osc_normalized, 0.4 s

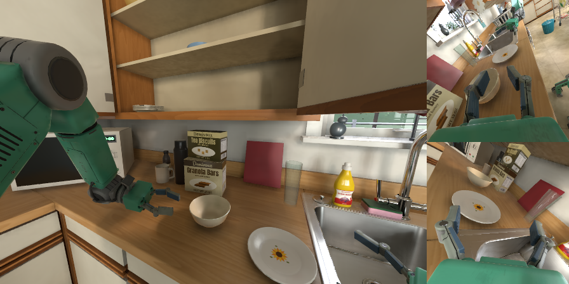R 480 -123 83, 52 85 -7, 82 -47 31, 116. L 439 300 126, 25 -96 -16, -93 -19 -33, 37. Base. Camera 128 37 379, 91 39 -17, 39 -92 0

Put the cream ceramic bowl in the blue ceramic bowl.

[0.001, -0.003, -0.001, 0.000, 0.000, 0.000, -1.00, 0.172, -0.256, -0.089, 0.057, -0.051, -0.185, 0.36, 0.000, 0.000, 0.000]
